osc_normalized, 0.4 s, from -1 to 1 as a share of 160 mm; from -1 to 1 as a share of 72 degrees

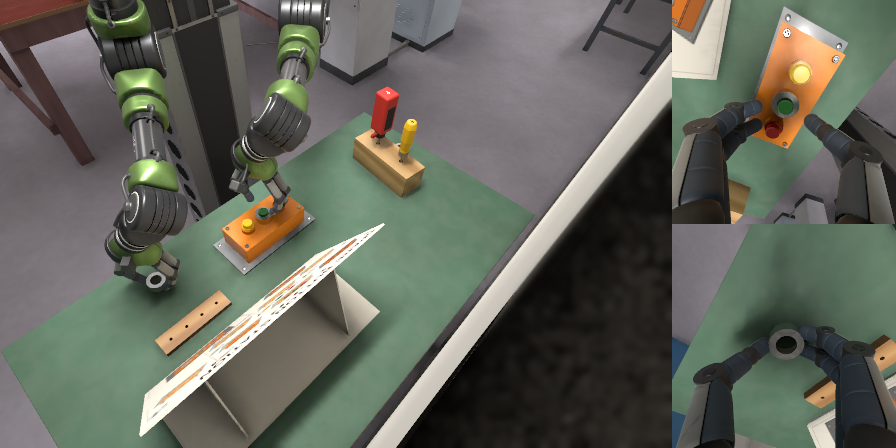R 267 -403 881, 0 0 -100, 71 70 0, 28, tips 0 -22 144, 12 23 146, -12 23 146. L 317 -149 962, 5 1 -100, -95 -32 -5, 46, tips 0 31 145, 12 -32 147, -12 -32 147. Base. Camera 777 -469 1604, -38 48 -79, 73 68 6

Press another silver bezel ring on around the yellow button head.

[0.201, 0.397, 0.216, 0.016, 0.047, 0.387, 0.80, 0.000, 0.000, 0.000, 0.000, 0.000, 0.000, 0.000, 0.000, 0.000, 0.366, 0.538, 0.083, -0.067, 0.039, 0.308, 0.22, 0.000, 0.004, 0.006, 0.000, 0.000, 0.000, 0.000, 0.000, 0.000, 0.000, 0.000, 0.000]
